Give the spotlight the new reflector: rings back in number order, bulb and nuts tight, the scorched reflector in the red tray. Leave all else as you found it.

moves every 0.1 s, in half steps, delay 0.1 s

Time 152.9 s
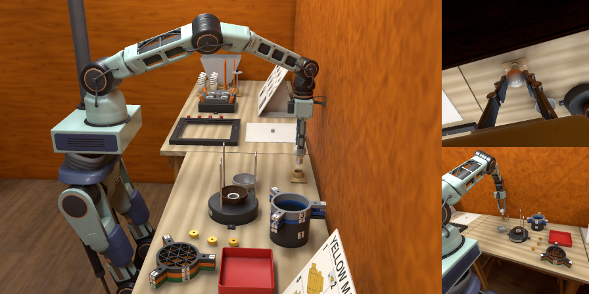C523 R572652600499600500493499400042e494550577

R500532500
R500520500
R500516500
R500518500
R500516500
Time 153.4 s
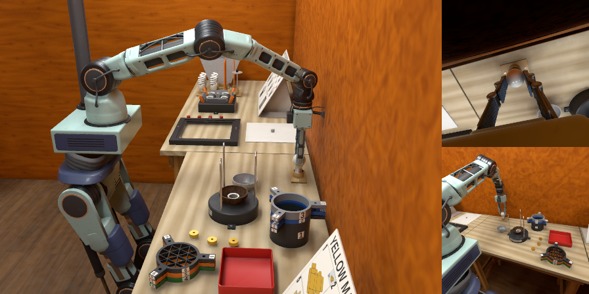C523 R572660600500600500494500400042e496554577

R500514500
hold
hold
hold
hold
R500502500500500500513
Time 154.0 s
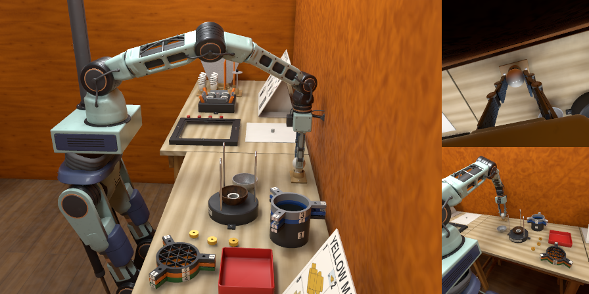C523 R572663600500600499494499400042e496555577

hold
R500500500
hold
hold
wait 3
R500488500
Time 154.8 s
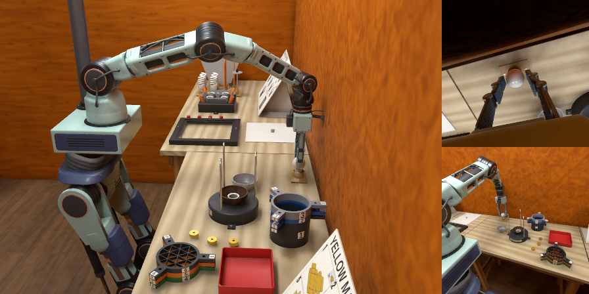C523 R572663600500600499494499400055e496555577

R500472500
R498446499
R495426496e481458489
R483414483e471442478
R467414467500500500540e462428469
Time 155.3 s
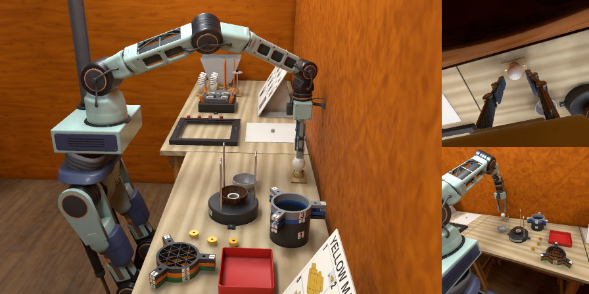C523 R572650599500600500494500400055e494549576

R454420452500500500540e452422460
R444432445499500502540
R438444440501500503540
R433450436501500503528
R430456432
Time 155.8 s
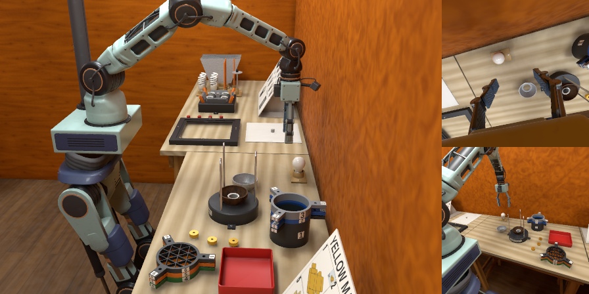C523 R557631585500600500493500400099e480528566

R430460432
R429466429
R428470427
R427476429
R426480426e432466479
